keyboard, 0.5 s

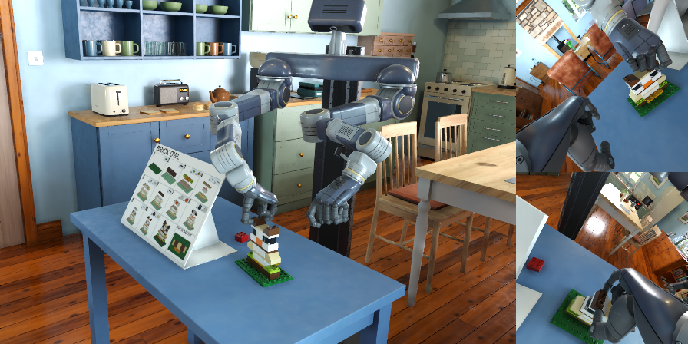R 19 511 1225, -1 100 -1, 86 1 51, 19, tips 18 23 107, 18 69 109, 6 45 63, -10 42 57, -22 42 51. L 191 466 1113, 0 100 0, 89 0 46, 26, tips 16 -19 107, 16 -76 108, 6 -43 74, -10 -40 66, -22 -39 60. Base. Camera 641, 1 28 96, 100 -3 0

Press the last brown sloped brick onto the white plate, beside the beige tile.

R> d3 r48 w31 z20 thumb -3 -11 8 index -2 14 7 middle 0 -1 10 ring 0 -2 6 little 0 -2 4
